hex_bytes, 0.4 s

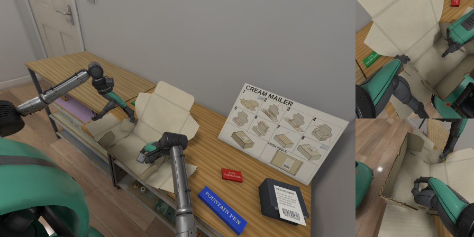R -21 575 412, 7 99 -8, -62 11 78, 0, tips 33 79 95, 29 110 121, 5 40 64, -10 37 59, -22 38 54. L -200 496 548, -14 87 -47, -76 -40 -52, 96, tips 15 36 106, 22 -130 107, 4 -130 108, -13 -131 105, -31 -125 83. Base. Camera 1354, 9 62 78, 99 -14 0

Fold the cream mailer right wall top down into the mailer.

800800800800800800FFF8008008008008008008008008008008008008008008007FC80082E800800800000800800800800800800800800800800800800800800800800800800
